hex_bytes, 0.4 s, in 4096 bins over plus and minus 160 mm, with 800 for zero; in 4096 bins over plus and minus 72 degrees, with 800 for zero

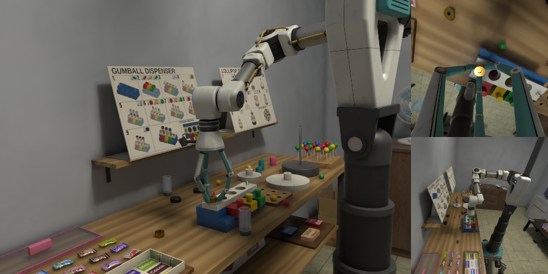R 6 342 979, 1 100 0, 68 -1 74, 26, tips 0 -19 200, 17 10 200, -17 10 199. Base. Camera 1235, -1 16 99, 100 4 0

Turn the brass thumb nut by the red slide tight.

7FD80380780280080EF3D8008A07C274479C7B28B579C7BA800800800
